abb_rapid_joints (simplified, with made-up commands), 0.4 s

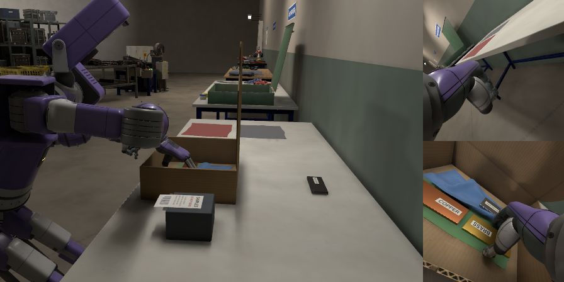R joints 121 28 -100 126 47 -97 111, 464 -34 829, 1 -1 -100, 98 -21 1, 66, tips 15 6 124, 21 87 126, 4 88 125, -13 88 121. L joints -17 18 48 137 26 -52 24, 275 476 752, 21 14 -97, -80 -55 -25, 0, tips 21 -44 80, 18 -48 125, 6 -44 75, -10 -40 66. Torso joints 318. Base. Camera 441 -1163 1251, 11 96 -25, 99 -11 1
T_ROB_R: MoveAbsJ [120.9,27.6,-99.6,126.0,46.9,-96.8,111.1], v10, fine, tool0;
T_ROB_R: g_MoveTo 66.3;
T_ROB_R: Set_thumb [15.1,6.2,124.4];
T_ROB_R: Set_index [20.8,87.4,125.6];
T_ROB_R: Set_middle [3.9,87.6,124.8];
T_ROB_R: Set_ring [-12.8,87.5,121.4];
T_ROB_L: MoveAbsJ [-17.3,17.5,47.5,136.8,26.3,-51.7,24.2], v10, fine, tool0;
T_ROB_L: g_MoveTo 0.0;
T_ROB_L: Set_thumb [21.0,-44.4,80.1];
T_ROB_L: Set_index [17.6,-48.0,124.6];
T_ROB_L: Set_middle [6.0,-43.5,74.5];
T_ROB_L: Set_ring [-10.3,-39.7,66.3];
Set_torso [318.1];
Set_base [0.0,0.0,0.0];

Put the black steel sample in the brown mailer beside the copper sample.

T_ROB_R: MoveAbsJ [125.7,28.7,-93.9,127.0,55.1,-99.4,108.2], v150, fine, tool0;
T_ROB_R: g_MoveTo 73.9;
T_ROB_R: Set_thumb [15.1,1.9,124.4];
T_ROB_R: Set_index [20.8,90.8,125.5];
T_ROB_R: Set_middle [3.9,91.4,125.5];
T_ROB_R: Set_ring [-12.8,91.7,121.4];
T_ROB_L: MoveAbsJ [-17.2,17.4,47.1,136.5,26.0,-51.4,24.1], v10, fine, tool0;
T_ROB_L: Set_thumb [20.9,-44.5,80.0];
T_ROB_L: Set_index [17.6,-48.1,124.9];
T_ROB_L: Set_middle [6.6,-43.5,74.8];
T_ROB_L: Set_ring [-10.3,-39.9,66.5];
Set_torso [320.8];
